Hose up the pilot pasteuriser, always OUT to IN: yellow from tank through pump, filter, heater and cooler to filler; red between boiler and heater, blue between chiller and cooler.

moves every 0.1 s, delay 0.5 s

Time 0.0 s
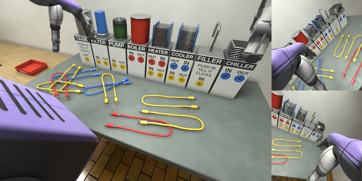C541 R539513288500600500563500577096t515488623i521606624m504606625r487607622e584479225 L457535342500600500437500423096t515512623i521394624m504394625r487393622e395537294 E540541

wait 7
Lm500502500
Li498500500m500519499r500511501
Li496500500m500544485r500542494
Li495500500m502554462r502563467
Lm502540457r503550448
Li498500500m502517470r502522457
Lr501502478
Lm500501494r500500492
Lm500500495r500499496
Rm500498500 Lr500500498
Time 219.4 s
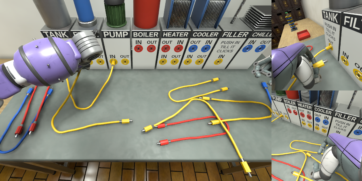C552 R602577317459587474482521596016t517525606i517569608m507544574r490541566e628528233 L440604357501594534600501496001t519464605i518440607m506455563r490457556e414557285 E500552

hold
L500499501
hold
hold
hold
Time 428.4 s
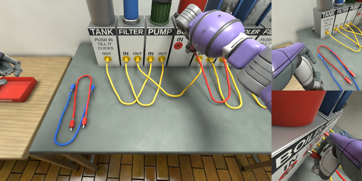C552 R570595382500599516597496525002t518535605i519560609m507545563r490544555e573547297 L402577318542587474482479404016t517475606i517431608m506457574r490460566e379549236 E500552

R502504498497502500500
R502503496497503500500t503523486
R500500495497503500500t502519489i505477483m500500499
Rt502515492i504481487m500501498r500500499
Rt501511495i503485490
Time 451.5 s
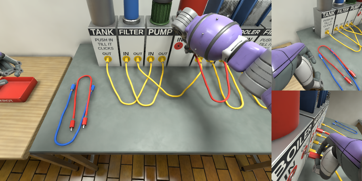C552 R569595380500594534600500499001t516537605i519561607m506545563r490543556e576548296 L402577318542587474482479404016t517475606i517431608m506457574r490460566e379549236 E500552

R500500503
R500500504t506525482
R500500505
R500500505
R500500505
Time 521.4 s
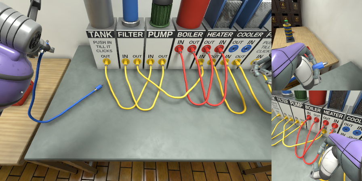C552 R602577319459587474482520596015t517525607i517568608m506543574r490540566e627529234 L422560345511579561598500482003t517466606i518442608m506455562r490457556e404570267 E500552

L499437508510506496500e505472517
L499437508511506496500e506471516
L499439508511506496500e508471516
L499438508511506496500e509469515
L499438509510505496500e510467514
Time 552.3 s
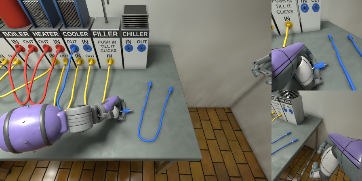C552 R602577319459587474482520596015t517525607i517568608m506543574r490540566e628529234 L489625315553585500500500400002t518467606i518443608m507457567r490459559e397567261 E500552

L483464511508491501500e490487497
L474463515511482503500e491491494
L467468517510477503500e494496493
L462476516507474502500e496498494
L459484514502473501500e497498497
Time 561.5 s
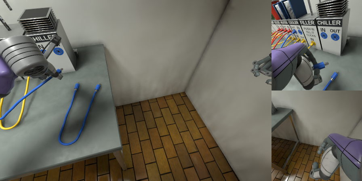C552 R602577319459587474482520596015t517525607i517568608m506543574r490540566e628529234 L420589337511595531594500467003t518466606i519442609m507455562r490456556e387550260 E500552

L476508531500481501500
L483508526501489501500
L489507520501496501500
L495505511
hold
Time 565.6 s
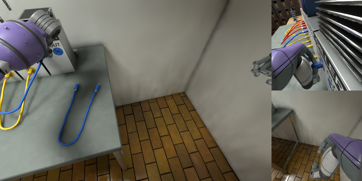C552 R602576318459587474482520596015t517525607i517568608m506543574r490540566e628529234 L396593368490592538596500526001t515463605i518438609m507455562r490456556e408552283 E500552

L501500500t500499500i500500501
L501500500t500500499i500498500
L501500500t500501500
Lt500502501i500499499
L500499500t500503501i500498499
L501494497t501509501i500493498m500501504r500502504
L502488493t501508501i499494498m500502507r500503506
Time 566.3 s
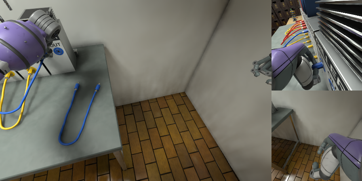C552 R602577318459587474482520596015t517525607i517568608m506543574r490540566e628529234 L396593369490592538597500526004t515465605i518437611m507455562r490456556e408552284 E500552

L504480488t501505501i499497499m500502507r500503507
L507473482t501501500m500500507r500501505
L515468473501502500500i500501500r500500504
L524469464502504500500m500500503e479494482
L533486459503507501500e479500479
L538508460505510501500m500500501e482505478
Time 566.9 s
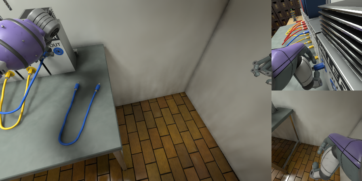C552 R602577318459587474482520596015t517525607i517568608m506543574r490540566e627529234 L397590367490592538597500526016t516474607i517430608m507456568r490459561e406551282 E500552

L538530466505511501500e488513480
L534541475505511500500e494518483
L531552482505511500500e499522486
L525553488504509500500t501501500
L519551494503507500500
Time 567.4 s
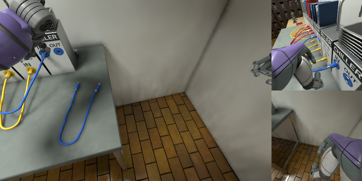C552 R602577318459587474482520596015t517525607i517568608m506543574r490540566e627529234 L409578350492590543598500518015t516474606i517431608m507457574r490460566e396550272 E500552

L512546500502504499500
L507538503501502499500
L503526503e506508501
L501514502
hold
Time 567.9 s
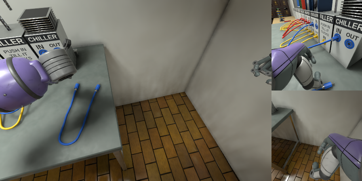C552 R602576318459587474482520596015t517525607i517568608m506543574r490540566e628529234 L425602339500586552600500500016t517474606i517431608m507456574r490460566e396561265 E500552

L500500500
hold
L500502502500501500500
L499510513500503500500
L499518522500505500500
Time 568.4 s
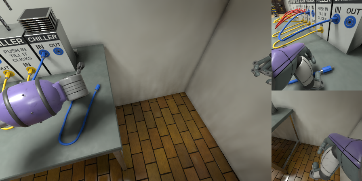C552 R602576318459587474482520596015t517525607i517568608m506543574r490540566e628529234 L428616341502585553600500497016t517475606i517431608m507456574r490460566e398566265 E500552

L499518519
L500514509
L501509503
L500506501
Lr500500501
hold
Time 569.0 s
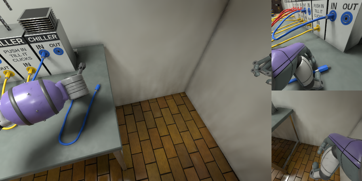C552 R602576318459587474482520596015t517525607i517568608m506543574r490540566e628529234 L428622347504585553600500492016t517475606i517431608m507456574r490460566e401567267 E500552

Lr500500502
Lm499500502
Lt500497500i500503500
Lt500495500i501505500m500500501r500500501
Li501505500
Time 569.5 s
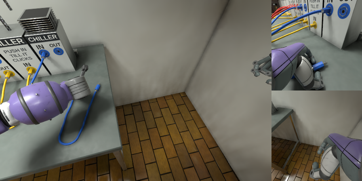C552 R602576318459587474482520596015t517525607i517568608m506543574r490540566e627529234 L428625348504585553600500492016t517475606i517431608m507456573r490460565e402569267 E500552

Li501505500
Li500505500
Lt500498500i500505500
Lt500497500i500501500
Lt500496500
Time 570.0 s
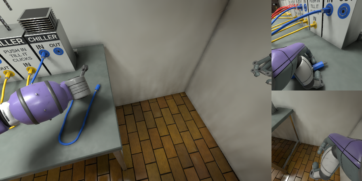C552 R602576318459587474482520596015t517525607i517568608m506543574r490540566e627529234 L428625348504585553600500492010t517471606i518435608m506456573r490460565e402569267 E500552

Lt500496498i501506497
Lt502486492i503517491m500500498r500499498
Lt503477485i505524483m500500497r500500497
Lt504474483i505525481m500500497r500500497
Lm500500497r500500497
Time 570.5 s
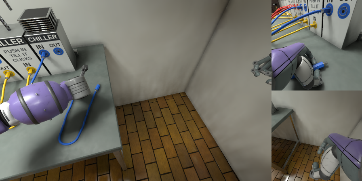C552 R602576318459587474482520596015t517525607i517568608m506543574r490540566e627529234 L428625348504585553600500492006t517468607i518439608m506456573r490460565e402569267 E500552

L500501500t502478487i504522485m500500497
Lt502482490i504519488m500500497r500500497
Lt501486493i503515492m500500497r500500497
Lt501484492i503517490m500500497
Lt502483491i504518489r500499498
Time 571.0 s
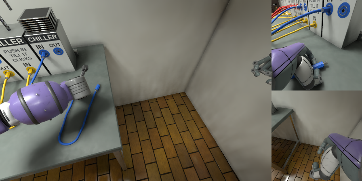C552 R602576318459587474482520596015t517525607i517568608m506543574r490540566e628529234 L428625348505585553600500492002t518466605i519442607m506456570r490459562e402569267 E500552

Lt501487493i503514492m500500501r500500501
Lt500495498i501505497m500500506r500501505
Lt500501500i500498499m500501508r500502507
Lt500501501i500497500m500502505r500501506
Lt499501501m500500503r500500506
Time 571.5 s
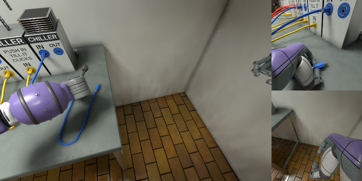C552 R602576318459587474482520596015t517525607i517568608m506543574r490540566e627529234 L428625348504585553600500492003t518466606i519441608m507456565r490459558e402569267 E500552

Lm500499503r500499505
Lr500499505
Li500501499m499499503
Lm499499503r499499504
Lr499498503
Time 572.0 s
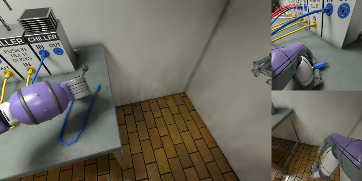C552 R602576318459587474482520596015t517525607i517568608m506543574r490540566e627529234 L428625348504585553600500492005t518468607i518438608m507458572r490461564e402569267 E500552

hold
Lt501497500m500500501r500499501
Lt501495500i500501500r501500500
hold
Lt501495496i501507497m501500500r500500499
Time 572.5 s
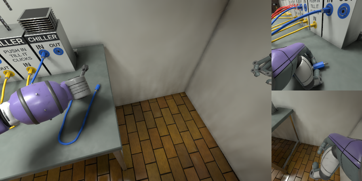C552 R602576318459587474482520596015t517525607i517568608m506543574r490540566e627529234 L428625348504585553600500492006t517468607i518437608m506456574r490460567e402569268 E500552

Lt502485490i503516491m500500497r499500498
Lt503476483i505524484m500500497r500500497
Lt503475482i505524483m500500497r500500497
Lm500500497r500500497
Lm500500497
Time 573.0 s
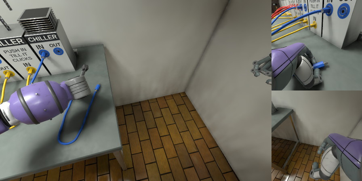C552 R602576318459587474482520596015t517525607i517568608m506543574r490540566e627529234 L428625348504585553600500492003t518465607i518438608m506457573r491460565e402569267 E500552

Lm500500497r500500497
Lt503475483m500500497
L500499500
L500493500i505524483m500500497r500499497
L499485500t503477484i505523485
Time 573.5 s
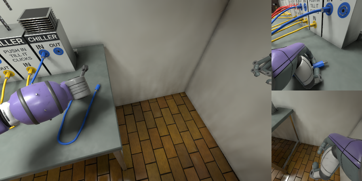C552 R602576318459587474482520596015t517525607i517568608m506543574r490540566e628529234 L428625348505585553600500492001t519464605i518439607m506456568r490459561e402569267 E500552

L497476501499499501500t502481488i504520489m500499497r500499497e495488503
L495468502498497501500t501485491i503516491r500499498e495485507
L491458505495493500500t501487493i503514493m500499498r500499498e497483511
L486451508492489500500t501486492i503515492r500499499e502481517
L481449515490486500500t502484491i502516491m500499500r500499500e509478523
L479458521488485499500t502483489i501518489
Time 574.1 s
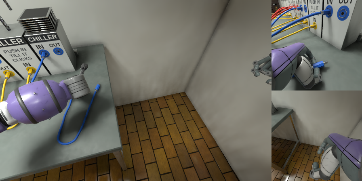C552 R602576318459587474482520596015t517525607i517568608m506543574r490540566e628528234 L428621348504585552600500492001t519464606i518439607m506456564r490458557e401566268 E500552

L480472529489487499500t503481489m500500501
L482488532493491499500t503479487i505521487
L487499527497495500500t503477485i505523485
L492504520t504475483i506525483
L496504511
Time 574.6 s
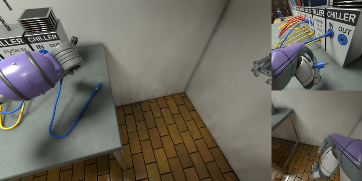C552 R602576319459587474482520596015t517525607i517568608m506543574r490540566e628529234 L420598353496591541599500510002t518464606i518439608m506455561r490457555e404556278 E500552

Li506524483
hold
hold
hold
hold
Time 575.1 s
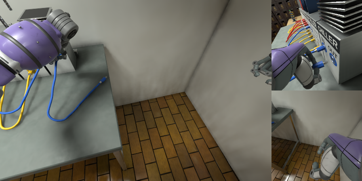C552 R602577319459587474482520596015t517525607i517568608m506543574r490540566e628529234 L413594366493595531598500522002t518464605i518440607m506455562r490456555e413552287 E500552

L500500501498498499500
L500501502495496498500
L500501503495495498500
L499501503495496499500
hold
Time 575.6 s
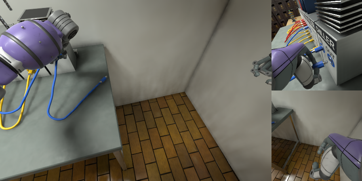C552 R602577319459587474482520596015t517525607i517568608m506543574r490540566e628529234 L412594366493594532598500522002t518464605i518440607m506455562r490456555e413552287 E500552

L500500500499499500500
hold
hold
L501498501
L501497502501501500500
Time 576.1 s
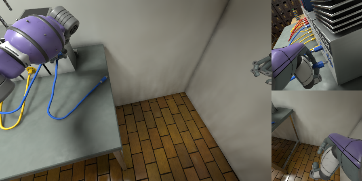C552 R602577319459587474482520596015t517525607i517568608m506543574r490540566e627529234 L412595367493597524596500528002t518464605i518440607m506455562r490456555e418551290 E500552

L500498503502501501500
L498500504502501501500
L499500505503502501500
L500500505503503500500
L500500503502502500500
L500499502
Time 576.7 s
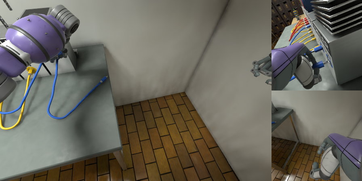C552 R602577319459587474482520596015t517525607i517568608m506543574r490540566e627529234 L412594367493596525596500528002t518464605i518440607m506455562r490456555e418550291 E500552

hold
hold
L500499505503502501500
L501499509506504502500
L503499511505503501500
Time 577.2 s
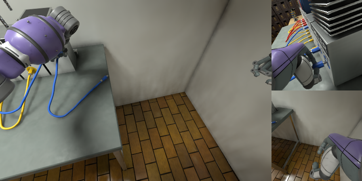C552 R602577319459587474482520596015t517525607i517568608m506543574r490540566e628529234 L412594369493595530597500525002t518464605i518440607m506455562r490456555e418551290 E500552

L504498512502502500500
L505497514
L506497516501502500500
L505498518
L505498519
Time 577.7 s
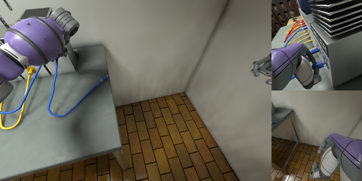C552 R602577319459587474482520596015t517525607i517568608m506543574r490540566e628529234 L412594371492594534597500523002t518464605i518439607m506455562r490456555e417552290 E500552

hold
Lt507479486i506528481
hold
L505497514
hold
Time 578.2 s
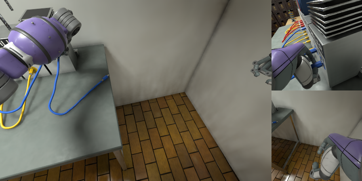C552 R602576319459587474482520596015t517525607i517568608m506543574r490540566e628529235 L412594374491593535597500523000t514461603i518436608m506455562r490456555e420551292 E500552

hold
hold
L502498505e496496500
L498499500e489498495
L498500497e490500495
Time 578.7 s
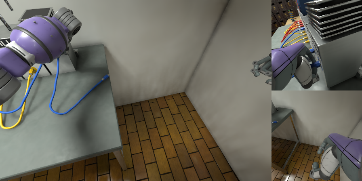C552 R602576319459587474482520596015t517525607i517568608m506543574r490540566e628529235 L412594375491593535597500523000t513460603i517435608m506455562r490456555e421551292 E500552

L498500496
L499499497
Lt505481488i505525485
Lt504482488i504523486
Lt504480486i505525484
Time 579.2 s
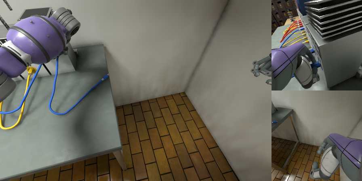C552 R602576318459587474482520596015t517525607i517568608m506543574r490540566e628529234 L411594374492593536598500522000t515461604i518436608m506455562r490456555e417550290 E500552

L500500498t504483489i504520488
L500500499t501493497i501508497
L501500500t500500501i500499500
Lt500501500
Lt500502500i500499499
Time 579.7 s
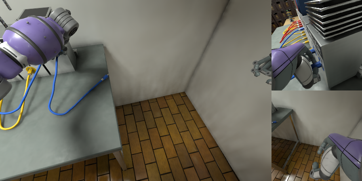C552 R602576318459587474482520596015t517525607i517568608m506543574r490540566e628529234 L411593373493593536598500521001t516462605i518438608m506455562r490456555e417550289 E500552

Lt500502500i500499499
L500499500t500506501i499495499m500501502r500501502
L500494498t501510501i499495499m500501506r500502506
L501487496t501508501r500503506
L504479490i500500499m500500506r500502507
L510472483501501500500i500501500m500500506r500501505
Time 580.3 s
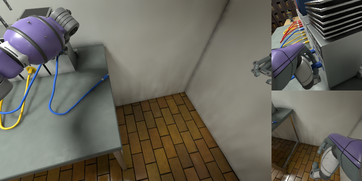C552 R602576318459587474482520596015t517525607i517568608m506543574r490540566e628529234 L411593373492593536598500521005t516465605i518435609m506455562r490456555e417550290 E500552

L519468475501505500500
L530469470502511500500m500500503r500500502
L537485473504519500500e480500485
L541503478505526500500
L541520484505529500500
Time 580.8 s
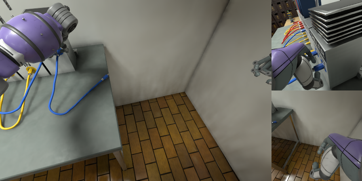C552 R602576318459587474482520596015t517525607i517568608m506543574r490540566e628529234 L413587370492593536598500521016t517474606i517430607m506456570r490460563e413549288 E500552

L541530489505529499500
L540527494505529497500
L538524498505529497500e491508486
L531534501504524497500e495510488
L524547504503518498500e500517491
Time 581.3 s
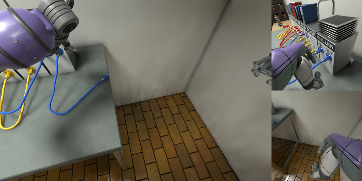C552 R602577318459587474482520596015t517525607i517568608m506543574r490540566e627529234 L431579358504590543599500489016t517474606i517431608m506456574r490460566e403551279 E500552

L515550505502510498500e506520494
L510547504501504499500e509519497
L506537504
L504528503
L502514502
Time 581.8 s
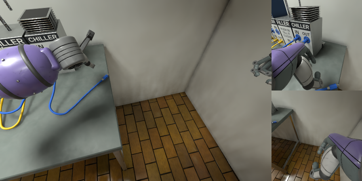C552 R602577319459587474482520596015t517525607i517568608m506543574r490540566e628529234 L451596356529586543583500444016t517474606i517431608m506456574r490460566e400559273 E500552

hold
L500500500
hold
L501502502500501500500
L507510511500502500500
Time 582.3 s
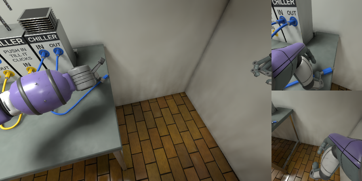C552 R602577318459587474482520596015t517525607i517568608m506543574r490540566e627529234 L456616358532585542579500439016t517474606i517431608m506456574r490460566e405566272 E500552

L513518520500503500500
L511518516
L505514508
L501509502
L500506501
hold
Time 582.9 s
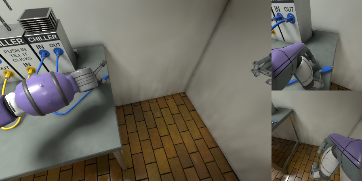C552 R602576318459587474482520596015t517525607i517568608m506543574r490540566e628529234 L458619361533585541578500437016t517474606i517431608m506456574r490460566e409568275 E500552

L500502500
Lm500500501
hold
Lm500501501r500500502
Lt501497500i501503500r500500501
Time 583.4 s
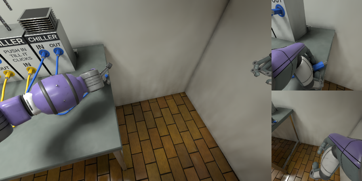C552 R602576319459587474482520596015t517525607i517568608m506543574r490540566e628529234 L460625365534585541577500436016t517474606i517431608m506456574r490460565e412570276 E500552

Lt501495500i501505500m500500501
hold
Li500505500
Li500505500
Lt500501500i501505500
Lt500504500i501505500
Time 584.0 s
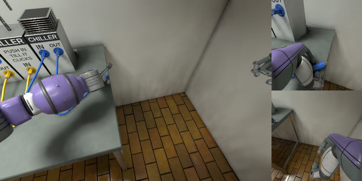C552 R602577319459587474482520596015t517525607i517568608m506543574r490540566e628529234 L460625365533585541577500436014t517473606i518433608m506457574r490460565e412570276 E500552

Li500503500
Lt501488495i502510494m500500499r500499499
Lt502477489i503517487m500500497r500500497
Lt503472484i505522482r500500497
L500501500t503473484i504522483m500500497r500500497
